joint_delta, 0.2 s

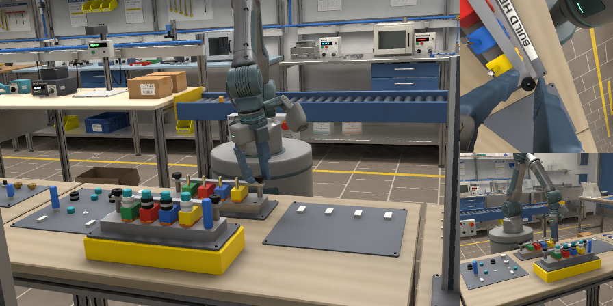R joints -5 17 124 10 45 -38, 430 70 84, -9 12 -99, -58 80 15, 32. Torso joints 115. Base. Camera 1765 273 496, -95 -20 -25, -19 98 -6

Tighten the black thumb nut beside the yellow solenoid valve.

R489510484456536256500 B500500500
